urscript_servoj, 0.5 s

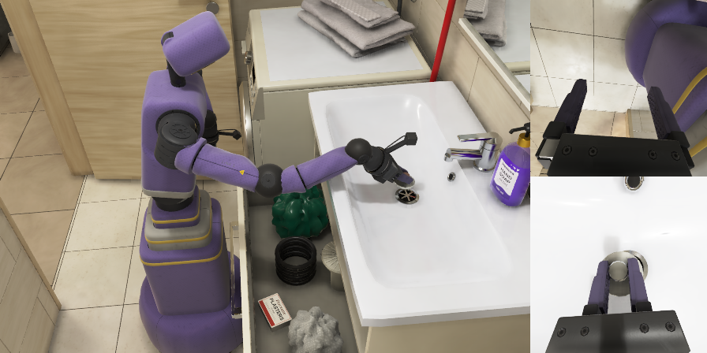R joints 80 24 -37 52 -134 58 1, 640 -196 419, 75 14 -65, 18 -98 -1, 19. L joints -24 80 -42 127 17 -46 71, 109 265 141, 0 0 -100, 0 -100 0, 68. Torso joints 189. Camera 261 -1129 1299, 2 74 -67, 100 -7 -5
servoj([1.3988, 0.4186, -0.6532, 0.9005, -2.3463, 1.0062, 0.0218]) # right
rq_move(182) # right
servoj([-0.4125, 1.4049, -0.7382, 2.2085, 0.2938, -0.7972, 1.2385]) # left
rq_move(0) # left
set_torso([0.189])

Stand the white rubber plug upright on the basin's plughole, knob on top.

servoj([1.4654, 0.3377, -0.6717, 0.6801, -2.3724, 0.9285, -0.0122]) # right
rq_move(255) # right
servoj([-0.4128, 1.4054, -0.7383, 2.2085, 0.2940, -0.7963, 1.2388]) # left
